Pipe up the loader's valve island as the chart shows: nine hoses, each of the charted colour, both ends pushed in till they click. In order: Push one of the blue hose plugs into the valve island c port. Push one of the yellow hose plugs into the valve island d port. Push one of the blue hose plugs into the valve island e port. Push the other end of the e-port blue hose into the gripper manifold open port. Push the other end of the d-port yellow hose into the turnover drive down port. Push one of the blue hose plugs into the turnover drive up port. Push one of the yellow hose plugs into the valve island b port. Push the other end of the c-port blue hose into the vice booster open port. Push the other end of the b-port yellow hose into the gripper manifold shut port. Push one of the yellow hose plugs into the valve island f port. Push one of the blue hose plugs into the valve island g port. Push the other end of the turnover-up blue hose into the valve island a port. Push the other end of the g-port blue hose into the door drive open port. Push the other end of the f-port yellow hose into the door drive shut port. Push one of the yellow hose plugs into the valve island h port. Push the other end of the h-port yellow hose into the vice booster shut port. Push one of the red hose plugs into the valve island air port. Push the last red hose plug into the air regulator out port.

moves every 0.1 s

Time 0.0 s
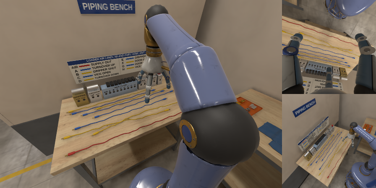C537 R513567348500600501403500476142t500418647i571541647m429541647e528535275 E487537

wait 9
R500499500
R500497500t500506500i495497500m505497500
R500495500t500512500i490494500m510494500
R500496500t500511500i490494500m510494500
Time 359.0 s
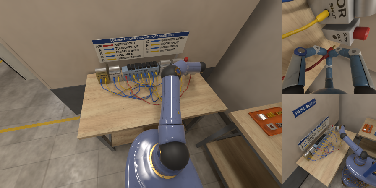C552 R608656441514569571564439547008t500486633i507503629m488507633e538590349 E488552

R496511513500492498500
R499503504i498499501
Rt499513488i501501503m515485482
Rt499511491i502501504m512487487
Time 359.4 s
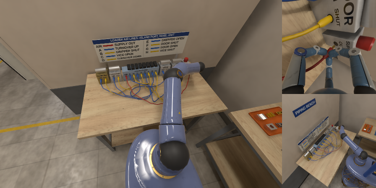C552 R607659445510569572559438552008t500486633i507504629m488507633e541594350 E488552

Rt499511491i502501503
Rt499512490m513487485
Rt499512490
R500500500
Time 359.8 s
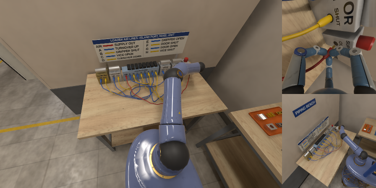C552 R607659445510569572559438551010t500486632i509505631m488507633e541593350 E488552

hold
Rt499512490i499499500m514486484
R501501501
R502504505t499513490i498499500
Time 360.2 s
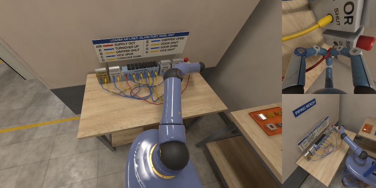C552 R607659445510569572559438551010t500486632i510505631m488507632e541594350 E488552

R503505507t499513490
R502503505t499513490
Rt499513490
hold
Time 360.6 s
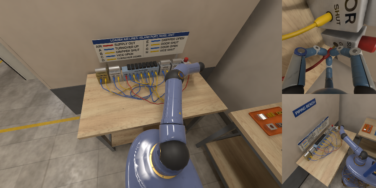C552 R608661447510569572559438552010t500486632i510505632m488507632e543596350 E488552

hold
hold
hold
R499500501
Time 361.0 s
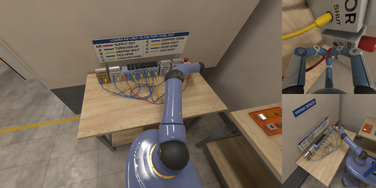C552 R608661447510569572559438551010t500486632i510505632m488507632e543596350 E488552

R498500503
R498500505
R499501506
Rt499513489m515485484
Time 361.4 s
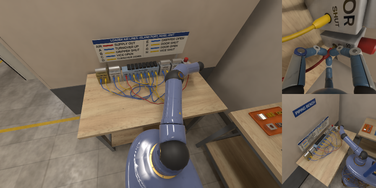C552 R607661449510569572559438552010t500486632i510504631m488507631e543597350 E488552

R499501504t499515488i496498499m517485482
Rt499517486i493497497m519484479
Ri492497497m520484478
R499500503t499517486m519484479
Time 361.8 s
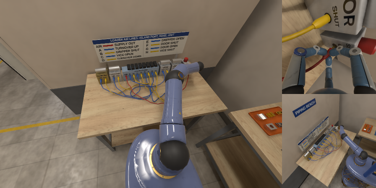C552 R607661449510569572559438552010t500486632i509504631m487506631e543597351 E488552

R500500500t499517486m519484480
R500500497t499517486i493497497
R499499496
R499498496t499513489i498500500m515486484
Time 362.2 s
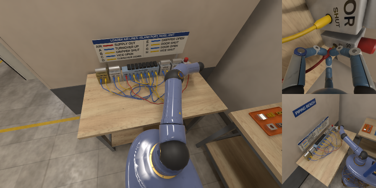C552 R607660447510569572559438551010t500486632i509504632m487507632e542596350 E488552

Rt499512491i499500500m513487487
R499499499t499511491
Rt499513490m514487486
R500499500
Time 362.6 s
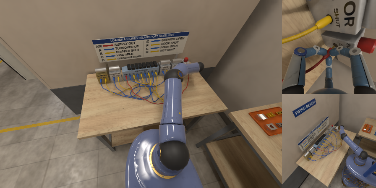C552 R607660447510569572559438551010t500486632i509505632m487507632e542595350 E488552

hold
hold
R501500500
R502500501
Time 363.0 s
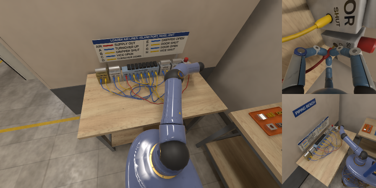C552 R607660447510569572559438551010t500486632i509505632m487507632e542595350 E488552

Rt499512490m514486485
hold
hold
hold
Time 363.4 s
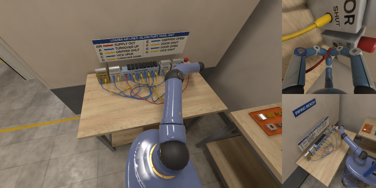C552 R607660447510569572559438551010t500486632i509505632m487507632e543596350 E488552

R499499501
R499499503t499513490m515486483
R499500505
R499501506
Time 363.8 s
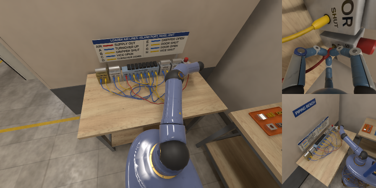C552 R607660449510569572559438552010t500486632i509505631m487507632e543597350 E488552

hold
hold
R500500501t499513491m516486483
Rt499513490
R500501501501499501500t499515488i496497498m519484479
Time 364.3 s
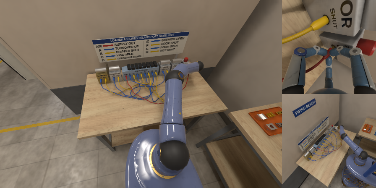C552 R607660450510569572559438551010t500486632i509505631m487507632e543597350 E488552

R500502501508497503500t499516487i494496497m520484477
R501503501516494504500t499516488i495497498m519484480
R501502501519493504500t499513490i497498500m516485482
R500500501520493504500t499511492i499499501m515487485
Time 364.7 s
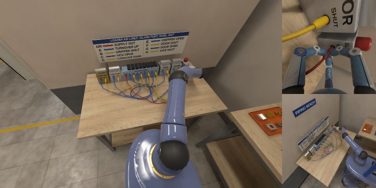C552 R607661450501554584559432543010t500486632i509505632m487507632e548597349 E488552

R500499501520493504500i498499500m515486484e517514499
R500499501518493504500t499513491i500500499m517486483
R499499502508497502500t500508495i495498493m513491490
R499499504497501499500i494497493m513491489
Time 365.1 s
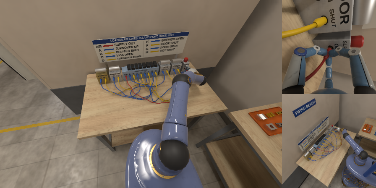C552 R606661451492535593560427533008t500486632i506503629m487507632e554602349 E488552

R497498507i498499497m512490489
R497499510t499510493i498498498m514489487
R497500510499500500500t499512493i496498498m516488486
R497500510t499514491i494497497m518488484
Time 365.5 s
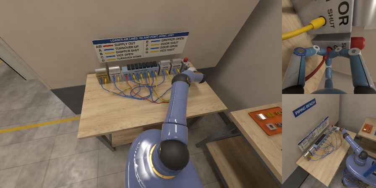C552 R606661453493538592559427535008t500485632i506503627m487506631e553602349 E488552

R497500509t499515490i493496495m520487482
Rt500516489i488494490m521489483
R499500502
R500500497
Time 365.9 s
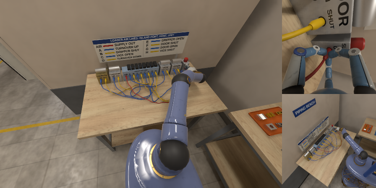C552 R606661453493539592559427535008t500486632i505503627m487506632e553602349 E488552

R500500496
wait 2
Rt500512491i491494493m517490486
R500500498t500504497i497498498m506496496
Rt500499500i501500500m499500500
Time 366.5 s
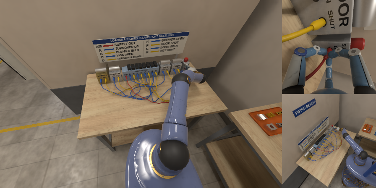C552 R606661452493538592559427535007t500486633i505504627m487508633e553601349 E488552

R501500498i501501500
Rt500498500i502501500m498501500
Rt500497499i503502500m498501499
Rt500495499i506504501m495502499
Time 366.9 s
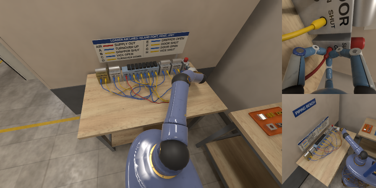C552 R606661452493539592559427535012t500484633i507505627m485509633e553601349 E488552

Rt500495500i508504504m497502500
Rt500498500i508504504m499501500
Ri506503504
R500500499
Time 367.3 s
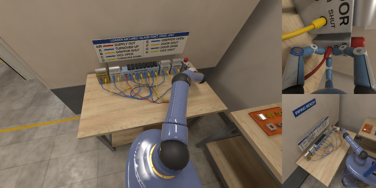C552 R606661451493539592559427535023t500480632i516509631m483510632e553601349 E488552

R500498496
R500496493i501500501
R498490489
R497483486
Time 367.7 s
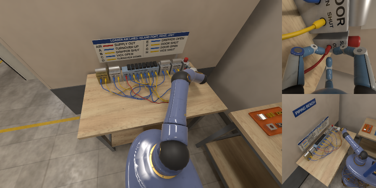C552 R606658447493539592559427535024t500480632i517510633m483510632e551597348 E488552

R496472483499500502500e489474496
R496463479497500506500e490466492
R491460474496499510500e490461488
R485462469495499513500
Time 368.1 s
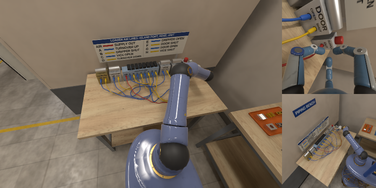C552 R603642437489541591567435537024t500480632i517510633m483510632e547583345 E488552

R479466466493499516500
R476470464492498518500
R475474462492498519500
R474477461492498520500e492469479
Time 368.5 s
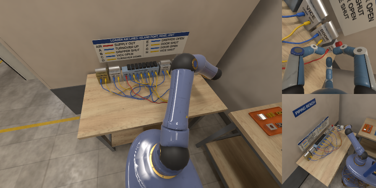C552 R592630421477546586580459543024t500480632i517510633m483510632e542566336 E488552

R478481465492498517500e494476482
R485486471493498514500e498483486
R492492484e501491492
R498497495499499503500
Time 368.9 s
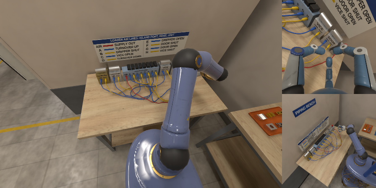C552 R587625411469547582585475546024t500480632i517510633m483510632e540557330 E488552

hold
hold
hold
hold
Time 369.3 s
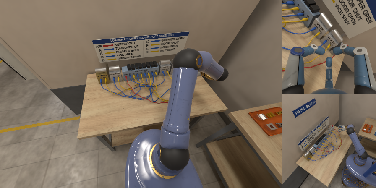C552 R587626411468547582585476547024t500480632i517510633m483510632e541558330 E488552

hold
hold
hold
hold
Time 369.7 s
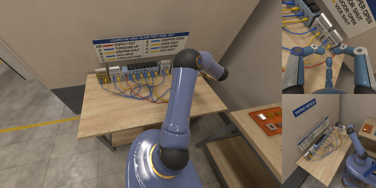C552 R587626411468547582585476547024t500480632i517510633m483510632e541558330 E488552

done
